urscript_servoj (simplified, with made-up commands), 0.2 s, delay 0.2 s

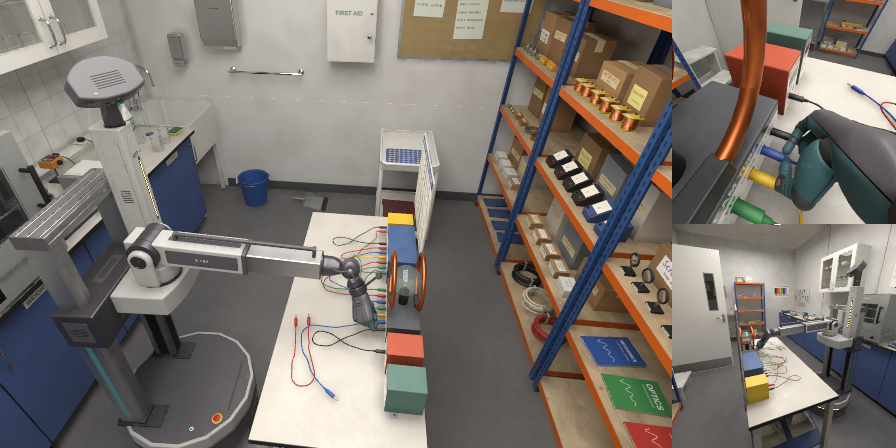R joints 2 87 238 -30 -65 111, 870 -103 31, 49 16 -86, -5 -98 -21, 0, tips 12 35 105, 20 56 103, 7 32 70, -7 29 64, -17 31 57. Torso joints 611. Base. Camera 772 -1039 1152, -5 81 -59, 100 6 1
servoj([0.0335, 1.5120, 0.238, -0.5197, -1.1387, 1.9367])
rq_move(255)
set_thumb([0.012, 0.035, 0.105])
set_index([0.020, 0.056, 0.103])
set_middle([0.007, 0.032, 0.070])
set_ring([-0.007, 0.029, 0.064])
set_little([-0.017, 0.031, 0.057])
set_torso([0.611])
set_base([0.000, 0.000, 0.0000])

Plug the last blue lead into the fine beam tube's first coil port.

servoj([0.0340, 1.5122, 0.229, -0.5160, -1.1392, 1.9349])
rq_move(228)
set_thumb([0.018, 0.026, 0.105])
set_index([0.017, 0.070, 0.105])
set_middle([0.007, 0.033, 0.081])
set_ring([-0.008, 0.030, 0.074])
set_little([-0.017, 0.031, 0.066])
set_base([0.000, 0.000, -0.0001])
